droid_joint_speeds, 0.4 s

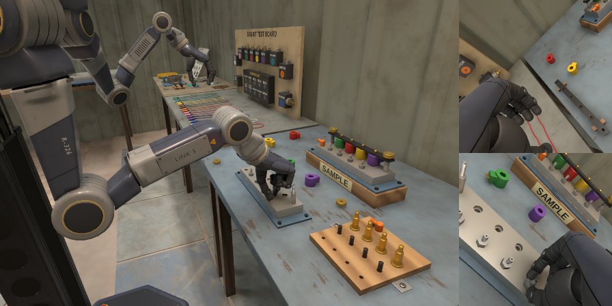R joints 21 7 -26 96 7 -67 -4, 478 -160 45, 0 1 -100, 99 17 0, 0, tips 10 35 123, 19 56 125, 6 43 66, -10 41 58, -21 40 53. L joints 70 46 -49 109 51 -96 -4, 439 347 250, 0 0 -100, -98 18 0, 39, tips 15 -20 124, 21 -75 125, 4 -74 125, -12 -75 122, -27 -77 109. Torso joints 636. Base. Camera 204 -688 425, 28 87 -41, 94 -33 -5

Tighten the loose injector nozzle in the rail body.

[-0.02, 0.01, -0.01, 0.00, -0.06, -0.02, 0.11, 1.00, 0.010, 0.002, -0.001, 0.000, 0.000, 0.000, 0.000, 0.003, -0.007, 0.000, 0.001, -0.003, -0.002, 0.004, -0.004, 0.00, 0.00, 0.00, 0.00, 0.00, 0.00, 0.00, 0.59, 0.000, 0.000, 0.000, 0.000, 0.000, 0.000, 0.000, 0.000, 0.000, 0.000, 0.000, 0.000, 0.000, 0.000, 0.000, 0.000, 0.000, 0.000, 0.000]
